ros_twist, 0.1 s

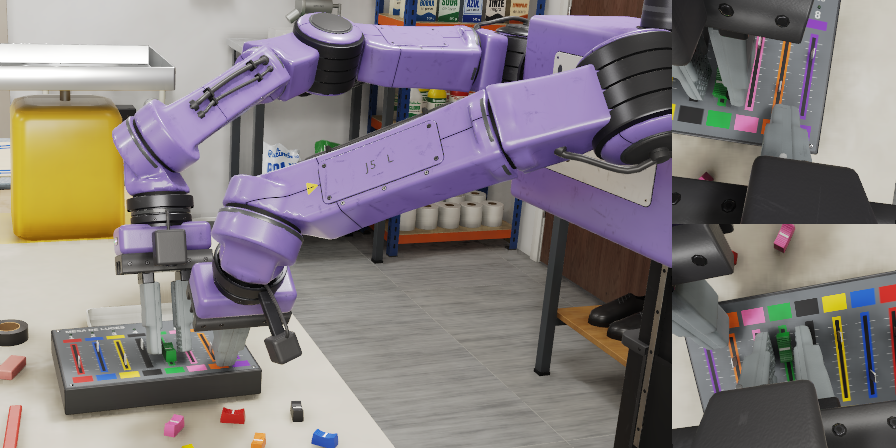R 640 -29 52, 4 37 -93, 100 -9 0, 20. L 590 4 50, -5 -55 -84, -100 9 -1, 0. Camera 924 911 486, -43 -86 -29, -90 43 6

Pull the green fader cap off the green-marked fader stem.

right_twist: {linear: {x: 0.000, y: 0.000, z: 0.000}, angular: {x: 0.00, y: 0.00, z: 0.00}}
right_gripper: {position: 0.000}
left_twist: {linear: {x: 0.000, y: 0.000, z: 0.000}, angular: {x: 0.00, y: 0.00, z: 0.00}}
left_gripper: {position: 0.000}
